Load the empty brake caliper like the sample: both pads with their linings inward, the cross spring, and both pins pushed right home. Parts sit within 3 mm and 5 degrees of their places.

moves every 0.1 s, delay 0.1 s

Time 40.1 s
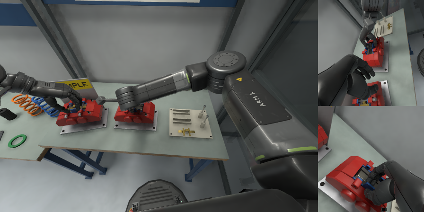C549 R463615347496600505491495599013t515533624i523560625m506561625r490542559l478541554e544547324 L408590326500600501412501453020t515471625i521436626m504436625r488435622l472433609e363565248 E492548

Rt500498500r501497504l501499504
Ri500501500r500498504l501499504
Rt500499501r500499504
Rr500500502
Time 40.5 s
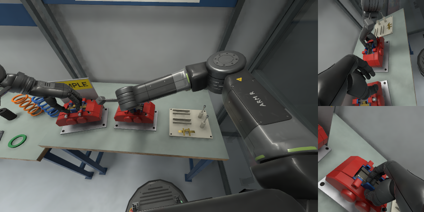C549 R463615347496600505491495599017t515531624i523562625m506563625r490540564l479539559e544547324 L408590326500600501412501453020t515471625i521436626m504436625r488435622l472433609e363565247 E492548

R501492499r500500502
R501481499
R501471499
R502468499
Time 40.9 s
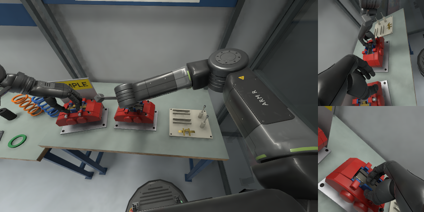C549 R463609347496600505491494599017t515531625i524562625m506563625r490540566l479539559e545544324 L408590326500600500412501453020t515471625i521436626m504436625r488435622l472433609e363565247 E492548

R502474499
R501486499
hold
hold
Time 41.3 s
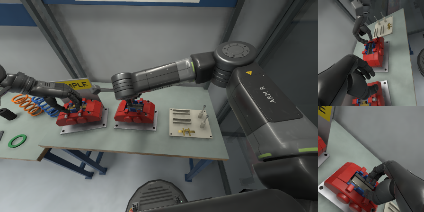C549 R463602347496600505492494599017t515531625i524562625m506563625r490540566l479539559e546540324 L408590326500600501412501453020t515471625i521436626m504436625r488435622l472433609e363565248 E492548

hold
Ri500501501
Rt500495501i500507502m499497498
Rt499483502i498521503m499486486
Rt500468501i495533501m499482468
Rt500464498i495534497m500486458
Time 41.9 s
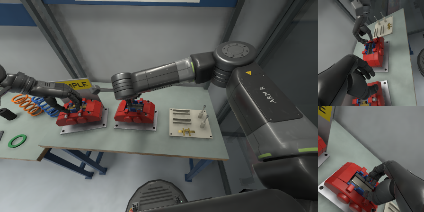C549 R463602347496600505491495599024t515525626i524571627m506558621r490540566l479539559e546540324 L408590326500600501412501453020t515471625i521436626m504436625r488435622l472433609e363565248 E492548

Rt500473496i494523495
Ri495510497m501498484
Rt500494498m501499494
Rm500500495
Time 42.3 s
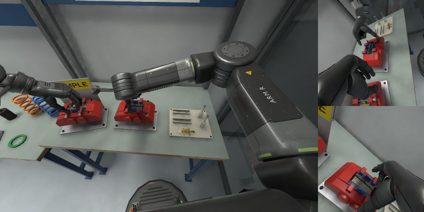C549 R463602347496600505491495599070t515489623i516605624m506543579r490540566l479539559e546540324 L408590326500600501412501453020t515471625i521436626m504436625r488435622l472433609e363565248 E492548

Ri500501500
R504499498501498500500t500508502i500493502m500501498e503497500
R519500495502490498500t500514502i500487502e522493500
R537500491503481496500t500516501i500488501e544492499
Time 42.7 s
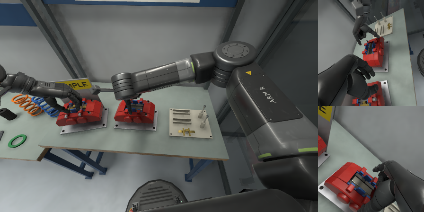C549 R464603347496600506489494599066t515491624i515600625m506543574r490540566l479539559e549540324 L408591326500600501412501453020t515471625i521436626m504436625r488435622l472433609e364565247 E492548

R548501489503475495500t500512500i500492499e559494496
R548500488504474495500t500510499i500492499e560495492
R548502488504473495500t500512500i500489500e560493486
R546501488503474495500t500513500i500488500
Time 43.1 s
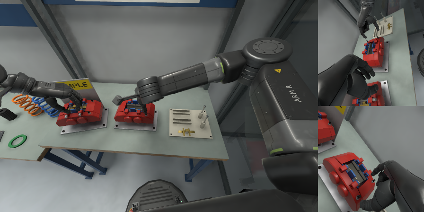C549 R482604343500599511456491589043t515508624i515587625m506544574r490540566l479539559e573537321 L408591326500600501412501453020t515471625i521436626m504436625r488435622l472433609e363565247 E492548

R546502488503474495500t500512500i500488500
R546500489503474495500t500509500i500488500
R546505489503475495500t500499500i500498500e552497470
R544507490503476495500t501506499i501492499m500500498r500501498l500500499
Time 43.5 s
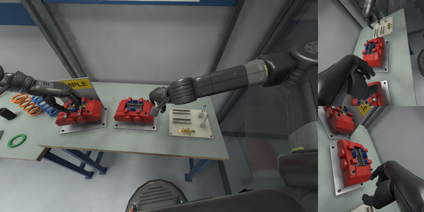C549 R500604339503599516426491567022t515521624i515572626m506544574r490540566l479539559e596535310 L408590326501600501412501453020t515471625i521436626m504436625r488435622l472433609e363564247 E492548

R540510490503478496500t500501500i500497500m499500500r500501500l500500501
R537514490503479496500t500504500m500500501
R535516492503481496500t500503500i500497500m500500501r500500501l501500500e529508473
R533518493502482496500t501511498i501489497m500500498r500500498l501500498e528514474
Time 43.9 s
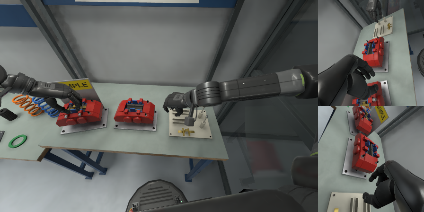C549 R514609336503598521411493544018t515523624i516569625m506543574r490541566l478539560e608537301 L408591326500600501412501453020t515471625i521436626m504436625r488435622l472433609e363565248 E492548

R530522493502483497500t500501500i499500500m500501500r500499500l500500499e523519477
R528525493502484497500t499498501m500500501e520521479
R526529494502486497500r500500501l500500501e516522483
R523530495502487497500e510519487
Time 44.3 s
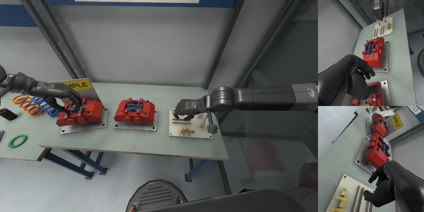C549 R526617333502597524402496522013t515527624i515567625m506544574r490540565l479539559e617543291 L408590326500600501412501453020t515471625i521436626m504436625r488435622l472433609e363565248 E492548

R521532496502488497500t500499500i500501500e506517491
R518531496502489498500e506515492
R512521497501493499500e502511496
Re500505499
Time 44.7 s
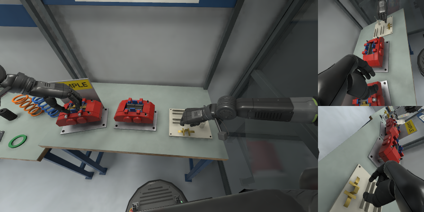C549 R535630331501596527400499505017t515525625i515569625m506543575r490540566l479539559e621551287 L408590326500600501412501453020t515471625i521436626m504436625r488435622l472433609e363565248 E492548

hold
hold
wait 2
R500500500
R499500500
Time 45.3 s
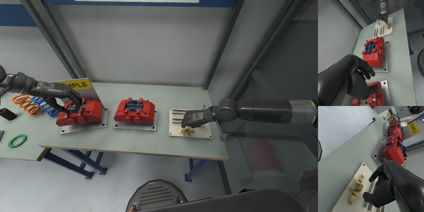C549 R536632331500596527400500502017t515524625i515569625m506543575r490540566l479539559e621552286 L408590326500600501412501453020t515471625i521436626m504436625r488435622l472433609e363565248 E492548

hold
hold
hold
R501510500
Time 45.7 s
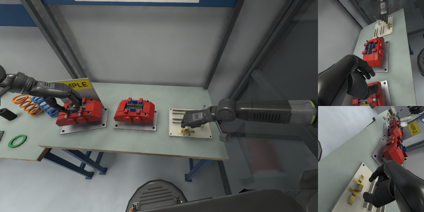C549 R536632331500596527400500502017t515524625i515569625m506543575r490540566l479539559e621552287 L408590326500600501412501453020t515471625i521436626m504436625r488435622l472433609e363565248 E492548

R501520500500500499500
R501523500
R500519500t500503500i500498500
R501513500t500506499i500495499m500500499
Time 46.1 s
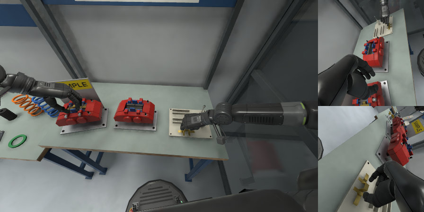C549 R536641331501596527400501502016t515525625i515569625m506543575r490540566l479539559e619554289 L408590326500600501412501453020t515471625i521436626m504436625r488435622l472433609e363565248 E492548

R500506499t500502500i500498500
hold
hold
Rm500500501
Rt500505500i500495500
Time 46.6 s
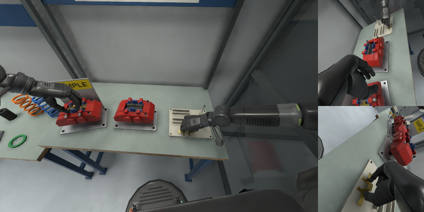C549 R536642331501596527400501502013t515527625i515567625m506543574r490540566l479539559e619555290 L408590326500600501412501453020t515471625i521436626m504436625r488435622l472433609e363565248 E492548

hold
Rt500505500i500495500
Ri500494500
Rt501504499i501495499m500500499
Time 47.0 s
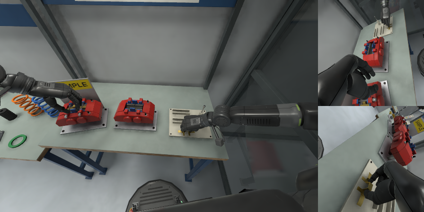C549 R536642331501596527400501502007t515531625i515563626m506543575r490540566l479539559e619555290 L408590326500600501412501453020t515471625i521436626m504436625r488435622l472433609e363565248 E492548

Rt501509497i502491497m500500497r500500498l500500498
Rt501514495i502488495r500500497l501500497
Rm500500497
Rt501514496i502487496m500500497r500500497l501501497
